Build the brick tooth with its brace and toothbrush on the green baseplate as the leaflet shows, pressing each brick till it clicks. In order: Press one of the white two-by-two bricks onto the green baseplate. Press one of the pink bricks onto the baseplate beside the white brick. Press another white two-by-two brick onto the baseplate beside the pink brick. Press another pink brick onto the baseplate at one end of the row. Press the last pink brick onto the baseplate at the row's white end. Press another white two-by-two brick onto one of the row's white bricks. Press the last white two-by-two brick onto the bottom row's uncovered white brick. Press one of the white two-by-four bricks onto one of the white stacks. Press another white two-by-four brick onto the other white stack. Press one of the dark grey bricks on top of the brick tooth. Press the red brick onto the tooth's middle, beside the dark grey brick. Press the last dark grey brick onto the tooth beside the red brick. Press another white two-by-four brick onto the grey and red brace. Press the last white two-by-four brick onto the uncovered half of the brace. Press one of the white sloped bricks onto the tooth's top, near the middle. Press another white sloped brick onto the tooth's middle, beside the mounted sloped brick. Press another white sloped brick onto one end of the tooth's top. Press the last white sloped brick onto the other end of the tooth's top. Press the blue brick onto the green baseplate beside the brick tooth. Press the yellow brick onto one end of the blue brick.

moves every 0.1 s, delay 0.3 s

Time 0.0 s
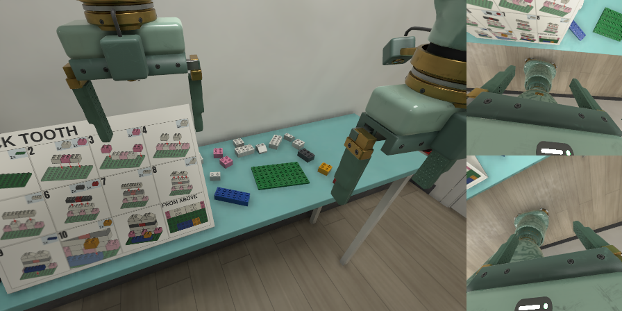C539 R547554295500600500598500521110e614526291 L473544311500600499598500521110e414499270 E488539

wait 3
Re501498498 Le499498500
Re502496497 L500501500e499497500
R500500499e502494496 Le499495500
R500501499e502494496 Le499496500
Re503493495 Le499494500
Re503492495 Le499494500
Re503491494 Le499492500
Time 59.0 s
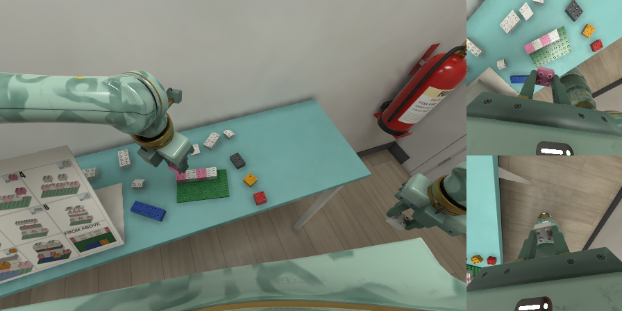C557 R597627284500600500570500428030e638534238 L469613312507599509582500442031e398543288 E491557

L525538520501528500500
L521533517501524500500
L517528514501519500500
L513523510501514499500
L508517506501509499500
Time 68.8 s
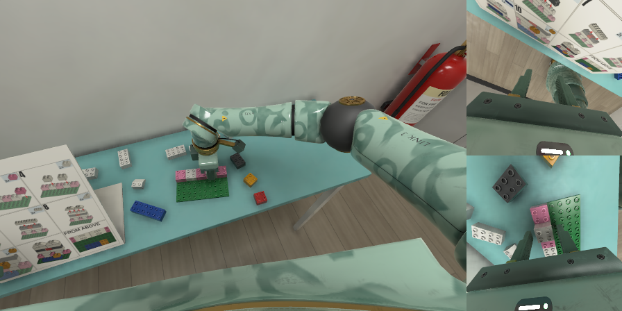C557 R484649329500600501512501401048e550573310 L383619252500600500584500555049e371537186 E491557

R504473498
R522474489
R542483480e548495503
R554491475
R555495473
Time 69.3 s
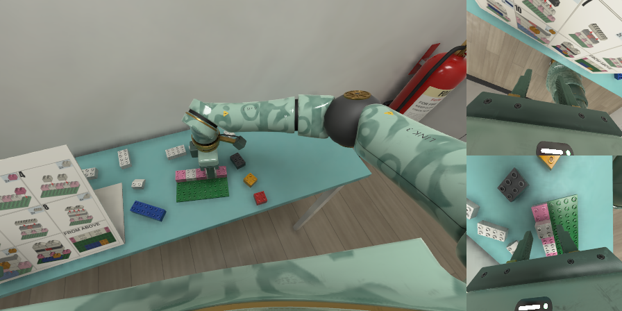C557 R485642329499600501512501401048e556568312 L383619252500600500584500555049e371537186 E491557

R555498472
R555499472
R556500473
R556500473
R555501473
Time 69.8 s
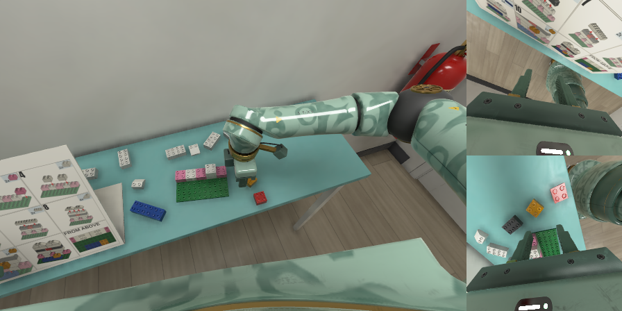C557 R512638316499600502512502401048e585566309 L383619252500600500584500555049e371537186 E491557

R555502472499500499500
R555502472
R556502472
R554503473
R555504473
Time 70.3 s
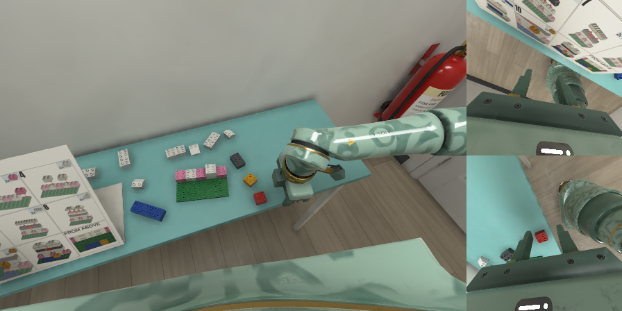C557 R540638301499600501512501401048e612561293 L383619252500600501584500555049e371537186 E491557

R555505473
R552506475
R542508479
R529508485
R515505492
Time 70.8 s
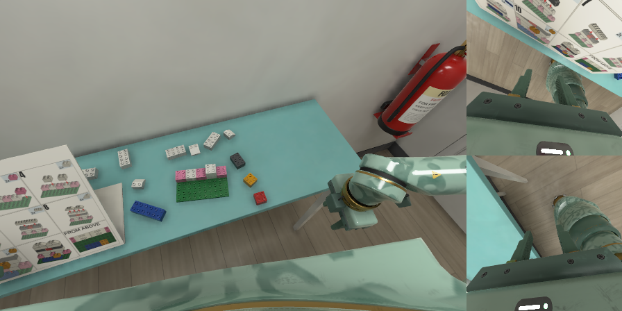C557 R566639289499600501512501401048e629552273 L383619252500600501584500555049e371537186 E491557

hold
R501500500
hold
hold
B500502500
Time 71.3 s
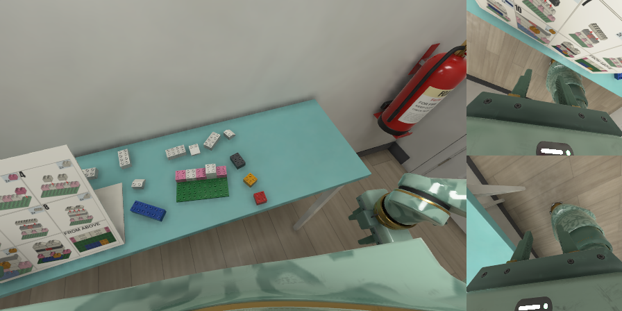C557 R579642282499600501512501401048e635546260 L383619252500600500584500555049e371537186 E491557

B500505500
B500509500
B499514500
B499518500
B499522501
B499525501
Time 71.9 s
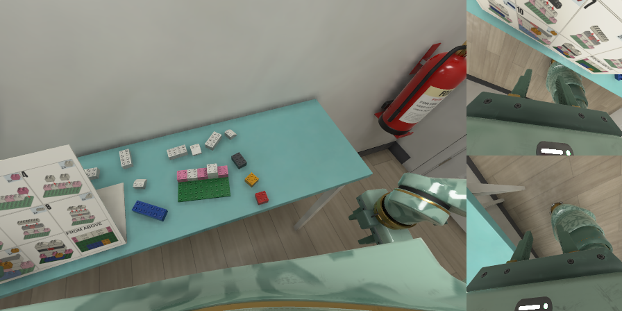C557 R579642282499600501512501401048e634546260 L383619252500600500584500555049e370537186 E491557

B499529500
B499533500
B499537500
B499539501
B499542501
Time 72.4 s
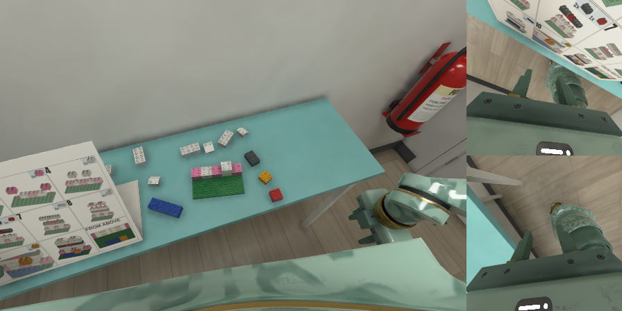C557 R579642282499600501512501401048e632546260 L383619252500600500584500555049e368537185 E491557

B498545501
B498548500
L499500499 B498550500
B499552501
B499553501
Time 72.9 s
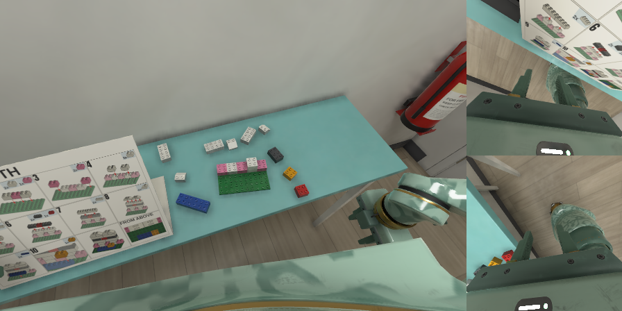C557 R579642282499600501512501401048e634546260 L383619252500600500584500555049e370537186 E491557

B498555501
B498557500
B498557500
B498558501
B498557501
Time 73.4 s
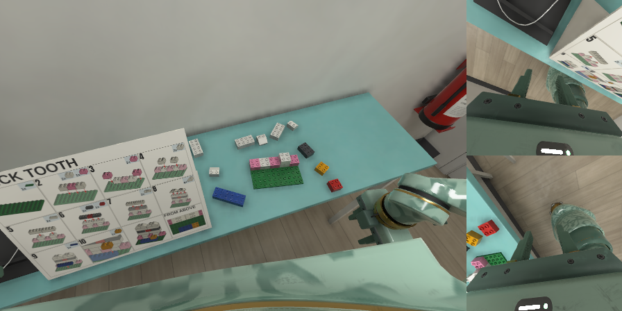C557 R579642282499600500512501401048e632546260 L383619252500600500584500555049e368537185 E491557

B498558501
B498557501
B498558501
B498555500
B498554500
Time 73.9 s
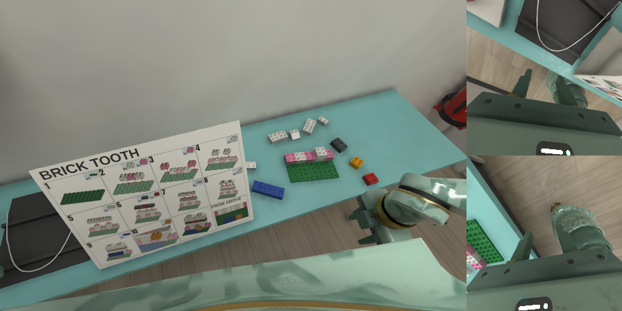C557 R579642282500600501512501401048e632546260 L383619252500600500584500555049e368537185 E491557

B498553501
B498550501
B499549501
B499546500
B498544500
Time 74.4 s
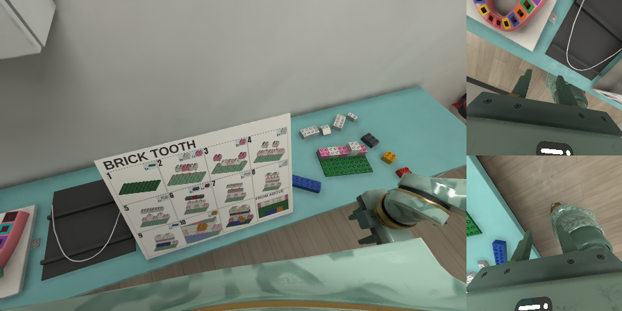C557 R579642282500600501512501401048e632546260 L383619252500600500584500555049e368537185 E491557

B498542501
B499538501
B499534500
B499531500
B499528501
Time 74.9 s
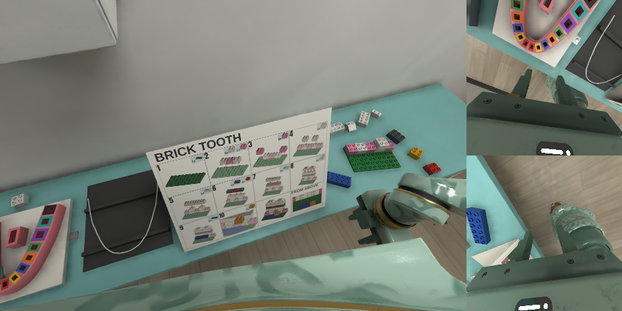C557 R579642282500600501512501401048e633546260 L383619252500600501584500555049e369537186 E491557

B499524501
B499520500
B500516500
B500512500
B500508500
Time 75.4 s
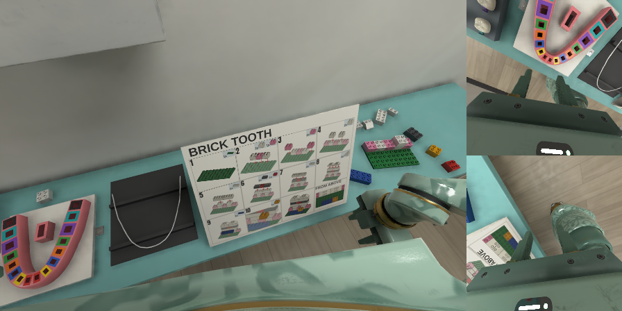C557 R580642282500600501512501401048e634546260 L383619252500600501584500555049e370537186 E491557

hold
hold
hold
L496502514500501500500
L491506528500502500500
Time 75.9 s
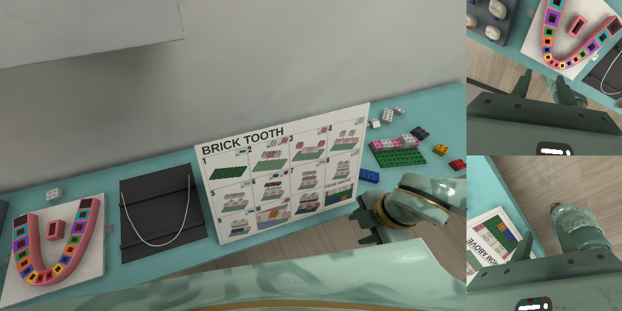C557 R580642282500600501512501401048e635546261 L383619252500600501584500555049e371537186 E491557

L488511541500503500500
L486514547500503500500
L486516550500503500500
L485517551501503500500
L485518551501504501500
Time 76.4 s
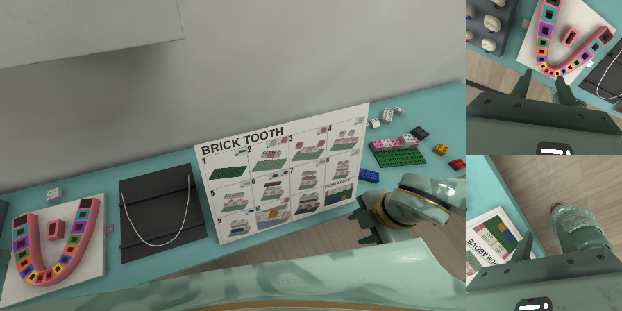C557 R579642282500600501512501401048e635546260 L379623265500600500585500552049e364539203 E491557

L485519550501504501500
L486520549501503500500e503505553
L486522548501503500500e507507552
L486524544501503501500
L489527535500503501500
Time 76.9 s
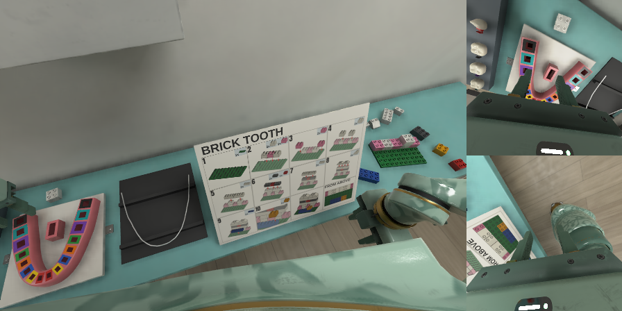C557 R579642282500600501512501401048e635546260 L371633291500600500588500547049e362542231 E491557

L493523524
L496518513
L497510505
hold
hold
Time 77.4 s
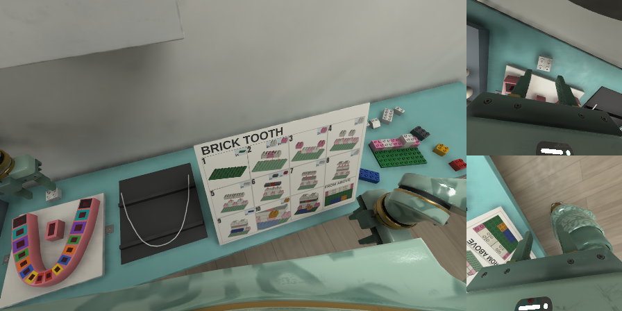C557 R579642282500600501512501401048e635546260 L366645309500600499590500543049e368549250 E491557

hold
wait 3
L499499499
hold
hold
hold
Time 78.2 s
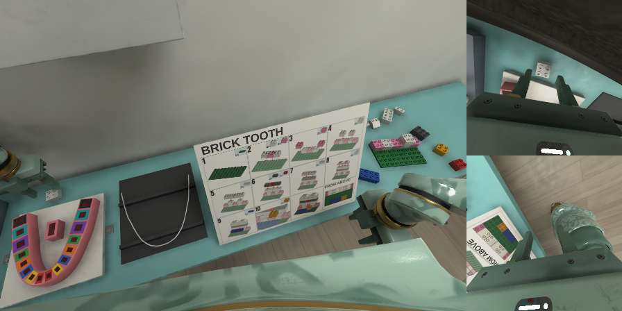C557 R579642282500600501512501401048e635546260 L365647310499600500590500543049e368549251 E491557

L500509500500501500500
L499518500
L499520500
L499515500
L501510500
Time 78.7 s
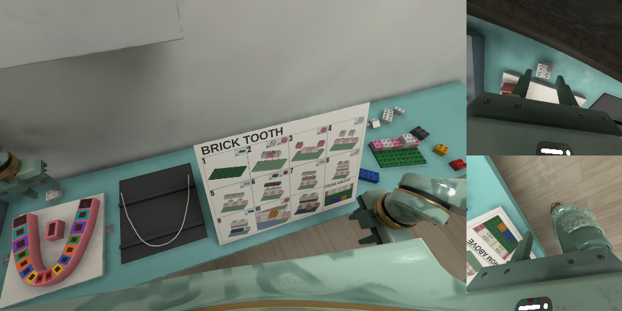C557 R579642282500600501512501401048e635546260 L365650310500600500591500542049e369551253 E491557

L500505500500500500460
L500502500500500500460
L500501500500500500466
hold
L500498499
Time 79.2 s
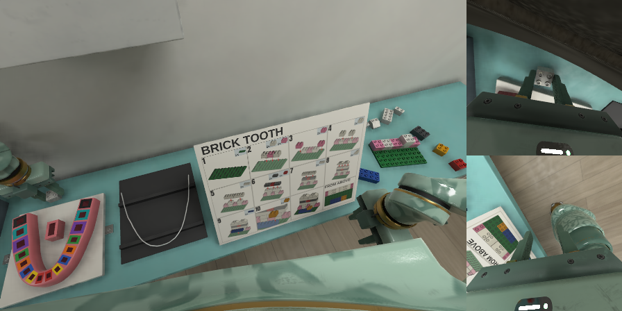C557 R579642282500600501512501401048e635546260 L365655310500600500591500542031e371554254 E491557

L500486499
L501470498500501500500
L506456489500506500500
L511451479500511500500
L515449472499515499500
L517451468499518499500
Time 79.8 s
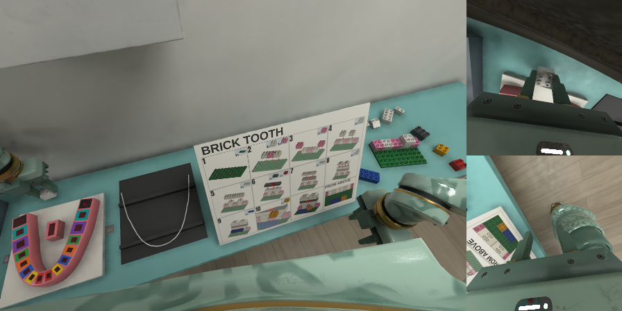C557 R579642282500600501512501401048e635546260 L365647309499600500591500541031e369551251 E491557

L518452467499519500500
L519454466499519500500
L520454465499520500500
L520454464498520499500
L520453464498520499500
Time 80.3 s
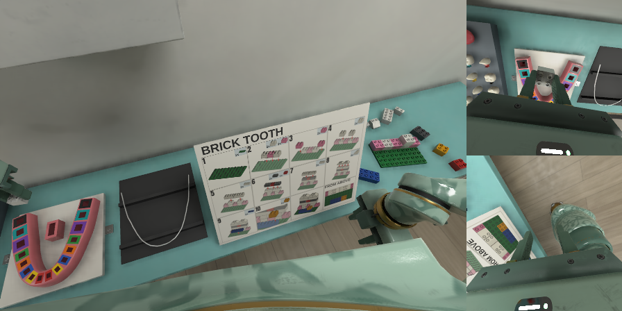C557 R579642282500600501512501401048e635546260 L375619293499600501600501510031e362540225 E491557

L519453466498520500500
L519453466499519500500e506502469
L518455467499518500500e506504474
L515462472499516500500e505504481
L511473480498512500500
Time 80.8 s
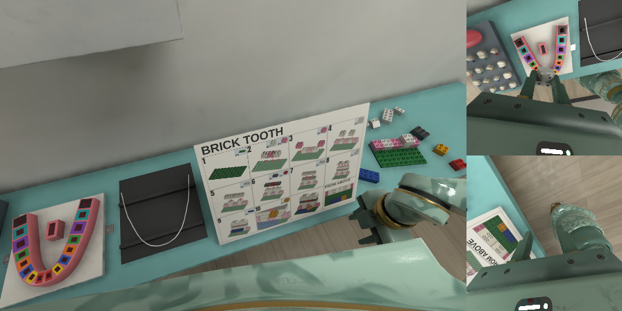C557 R579642282500600501512501401048e635546260 L385594275500600501597501475031e364538205 E491557

L506486489498507499500
hold
hold
L500500500500500500500
hold
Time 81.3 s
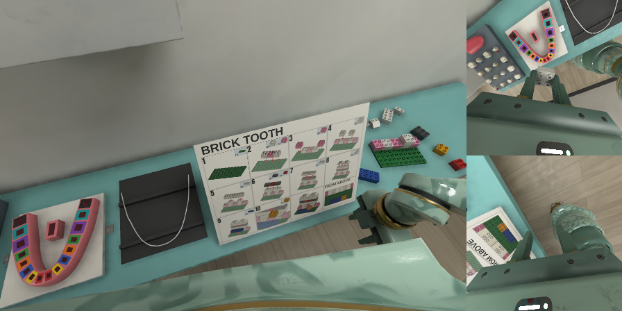C557 R579642282500600501512501401048e635546260 L390582266500600500591500458031e365540199 E491557

B499497499
B498492497
B496485494
B495479491
B493473489
B492468487
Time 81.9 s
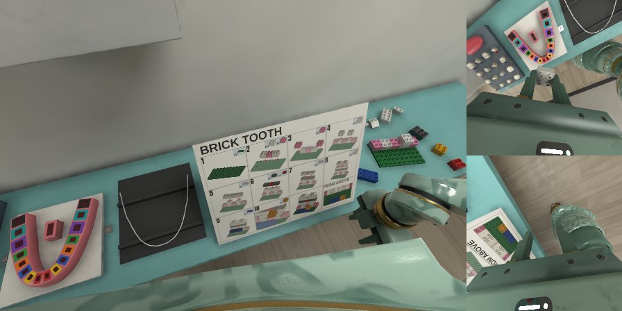C557 R580642282500600501512501401048e637546260 L390583267500600500591500458031e367540200 E491557

B491462485
B490459484
B488455482
B487453481
B487451480
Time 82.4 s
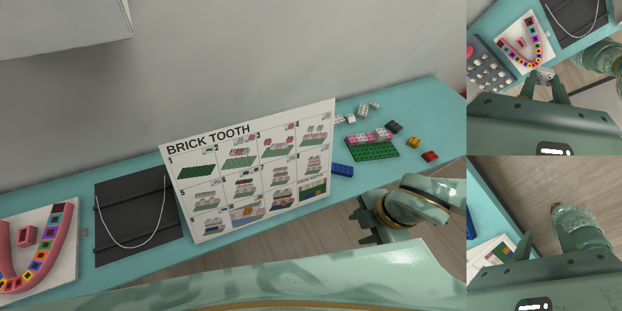C557 R580642282500600501512501401048e638546259 L390583267500600500591500458031e368540200 E491557

B487450480
B488450481
B488451481
B488453481
B488455482
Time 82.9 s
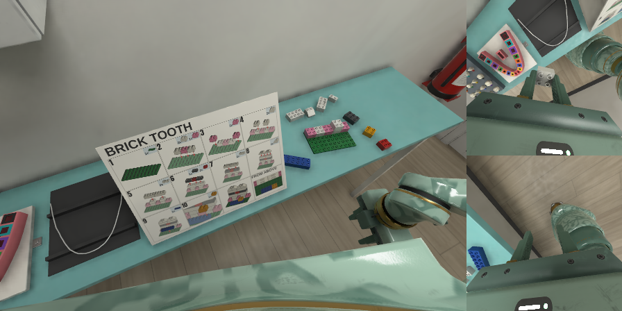C557 R579642282500600501512501401048e638546259 L390582266500600500591500458031e368539200 E491557

B489459483
B490462485
B492468487
B493473489
B495478491
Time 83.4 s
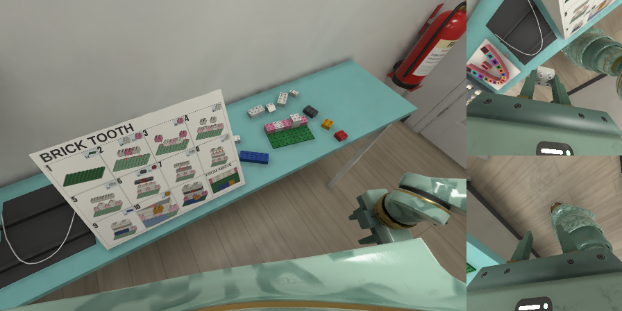C557 R579642282499600501512501401048e637546260 L389582266500600500591500458031e367539200 E491557

B497484494
B498491497
B499496498
B503497498
B508495497
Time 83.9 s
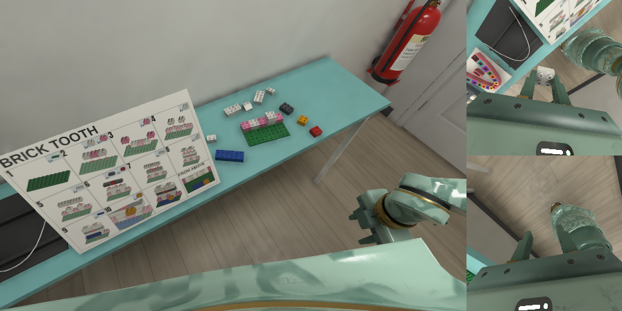C557 R579642282499600501512501401048e635546260 L389582266500600500591500458031e365539199 E491557

B512492494
B516489492
B520485490
B524482488
B528480486
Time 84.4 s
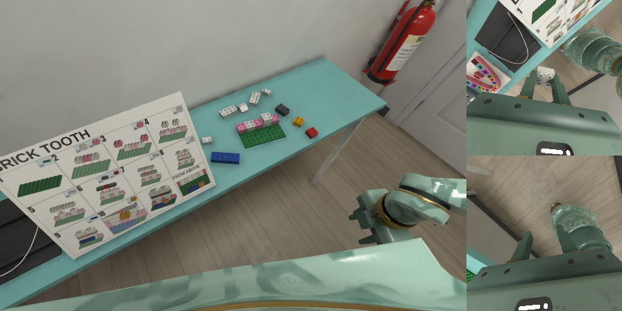C557 R579642282500600501512501401048e636546261 L390582267500600500591500458031e366540201 E491557

B531478484
B532476483
B535474482
B537473481
B537472481
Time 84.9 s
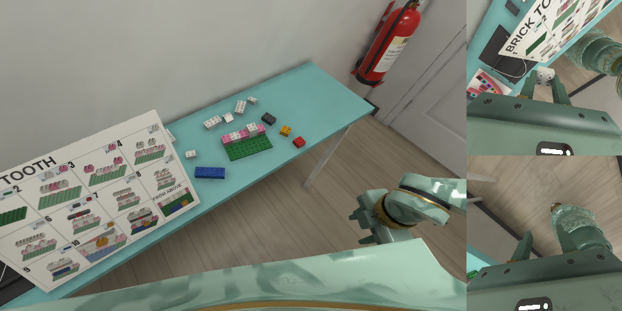C557 R579642282500600501512501401048e636546261 L390582266500600500591500458031e366539202 E491557

B538472481
B538472481
B537473481
B535474481
B533475483
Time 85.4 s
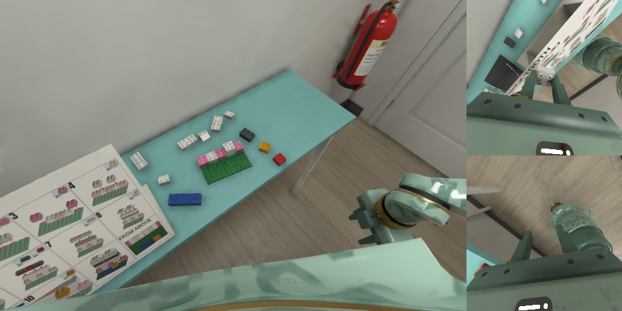C557 R579642282500600501512501401048e636546262 L390582266500600500591500458031e366539202 E491557

B531477484
B529479485
B525482487
B521484490
B517487491
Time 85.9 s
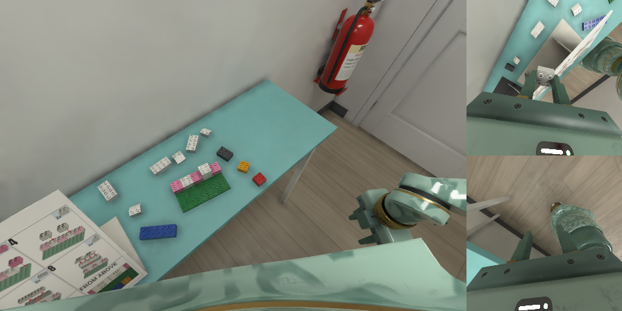C557 R579642282499600501512501401048e636546261 L389582266500600500591500458031e366539201 E491557

B513491493
B509494496
B504497498
hold
hold
